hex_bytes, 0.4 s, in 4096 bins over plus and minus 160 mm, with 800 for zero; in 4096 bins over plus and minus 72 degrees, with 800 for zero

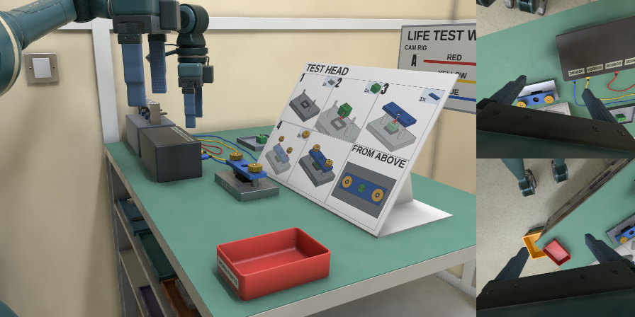R -121 69 558, 0 100 0, 4 0 100, 110. L -100 175 917, 0 100 0, 4 0 100, 110. Base. Camera 1178, 0 29 96, 100 1 0

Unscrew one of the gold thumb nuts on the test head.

8008008008008008000008008008008008008000007BDB466C2
